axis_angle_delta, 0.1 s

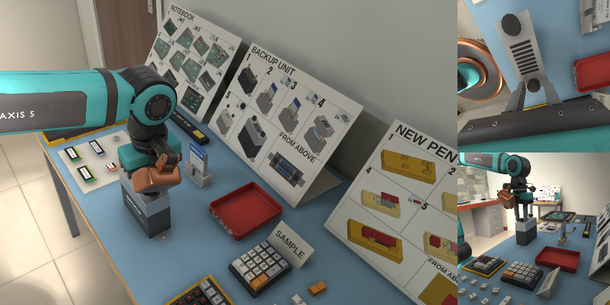R 564 -201 131, 0 0 -100, 90 -43 0, 34. Camera 186 -557 651, 70 35 -63, 50 -86 8

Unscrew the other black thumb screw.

position: 0.0 0.0 0.0; rotation: 0.00 0.00 -1.00 38.0
